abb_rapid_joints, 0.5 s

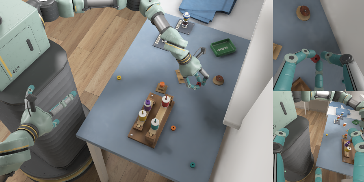R joints 60 38 -25 116 -87 107 -128, 354 -88 346, -32 84 -45, 91 14 -39, 142, tips 0 -82 147, 71 41 147, -71 41 147. L joints 84 52 -91 81 -138 70 31, 677 407 111, 54 13 -83, 81 18 56, 17, tips 0 14 145, 16 -7 146, -16 -7 146. Torso joints 323. Camera 844 -334 1184, -29 44 -85, 83 56 0
T_ROB_R: MoveAbsJ [60.2,37.9,-24.9,115.8,-87.0,106.7,-128.0], vmax, fine, tool0;
T_ROB_R: g_MoveTo 142.1;
T_ROB_R: Set_thumb [0.0,-81.8,146.7];
T_ROB_R: Set_index [70.7,40.8,146.7];
T_ROB_R: Set_middle [-70.7,40.8,146.7];
T_ROB_L: MoveAbsJ [84.2,51.8,-91.2,80.8,-137.9,70.1,31.0], vmax, fine, tool0;
T_ROB_L: g_MoveTo 17.0;
T_ROB_L: Set_thumb [0.0,14.2,144.7];
T_ROB_L: Set_index [16.3,-7.4,145.8];
T_ROB_L: Set_middle [-15.7,-7.3,146.0];
Set_torso [323.1];

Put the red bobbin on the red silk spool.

T_ROB_L: MoveAbsJ [91.0,51.7,-92.0,102.0,-141.0,82.7,34.7], vmax, fine, tool0;
T_ROB_L: g_MoveTo 2.4;
T_ROB_L: Set_thumb [0.0,14.0,144.6];
T_ROB_L: Set_index [11.7,-7.0,144.0];
T_ROB_L: Set_middle [-10.8,-6.3,144.1];
